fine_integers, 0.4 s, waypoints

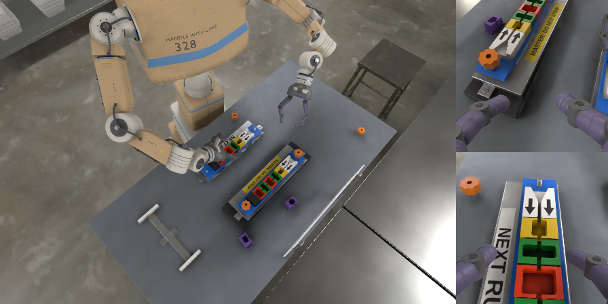R 359 -29 44, -23 77 -59, 96 28 0, 66, tips 0 -42 145, 0 41 146. L 419 198 125, 49 -59 -64, -77 -64 0, 44, tips 0 31 146, 0 -30 147. Base. Camera 862 -329 1062, -42 24 -88, 49 87 0
35897,-2873,4401,-13767,-18440,-6940,6633,0,-4207,14547,0,4085,14627,41911,19753,12491,23208,-10843,10801,4393,0,3082,14621,0,-2971,14681,0,0,0

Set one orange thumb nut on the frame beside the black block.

28928,1055,7401,-12897,-19198,-6265,5905,0,-3565,14550,0,3487,14626,41920,19696,12468,23135,-10876,10823,4436,0,3107,14626,0,-3008,14688,-23,76,-4
